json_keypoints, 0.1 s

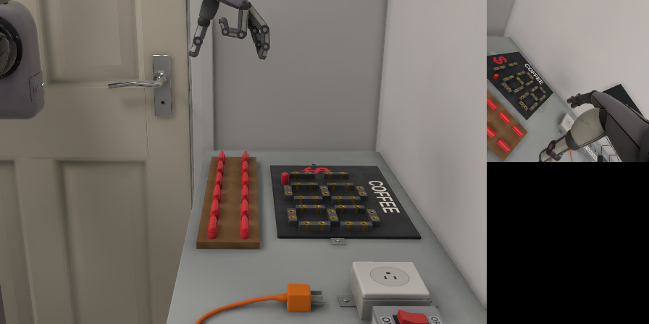R 499 -293 295, 0 0 -100, 100 -4 0, 81, tips 13 -11 103, 20 89 104, 5 90 105, -9 34 55. Base. Camera 490 -1173 426, 3 94 -33, 100 -4 0
{"arm": {"points": [499.1, -293.2, 415.0, 448.8, -291.1, 295.0, 549.3, -295.3, 294.9], "thumb": [12.6, -10.6, 103.2], "index": [19.9, 88.9, 104.3], "middle": [5.2, 89.6, 105.3], "ring": [-8.5, 34.0, 55.2]}, "base": [0.0, 0.0, 0.000]}

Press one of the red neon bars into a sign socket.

{"arm": {"points": [499.4, -293.4, 390.2, 449.1, -291.3, 270.3, 549.6, -295.5, 270.2], "thumb": [12.5, -10.3, 103.3], "middle": [4.8, 89.6, 105.3], "ring": [-8.5, 34.0, 55.1]}}
